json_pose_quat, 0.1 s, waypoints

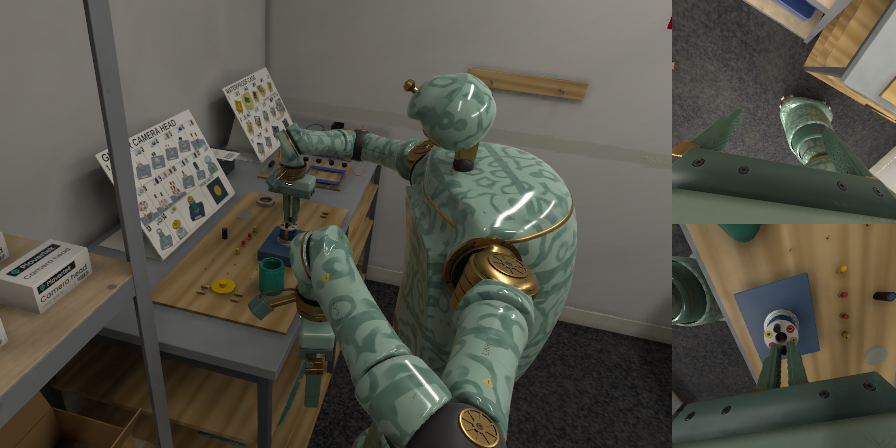R 411 -297 969, 0 -1 -100, 96 -29 0, 10. L 341 271 1021, 0 0 -100, -1 -100 0, 110. Base. Camera 359 801 1586, -5 -87 -50, -100 2 8
{"right": {"position": [0.411, -0.297, 0.969], "rotation": [0.003, 0.804, 0.595, -0.001], "gripper": 0.010}, "left": {"position": [0.341, 0.271, 1.021], "rotation": [0.001, 1.000, -0.004, 0.002], "gripper": 0.110}, "base": [0.000, 0.000, 0.000]}

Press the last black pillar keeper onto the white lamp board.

{"right": {"position": [0.412, -0.297, 0.970], "rotation": [0.002, 0.804, 0.595, 0.000], "gripper": 0.017}, "left": {"position": [0.341, 0.270, 1.021], "rotation": [0.000, 1.000, 0.000, 0.000]}}
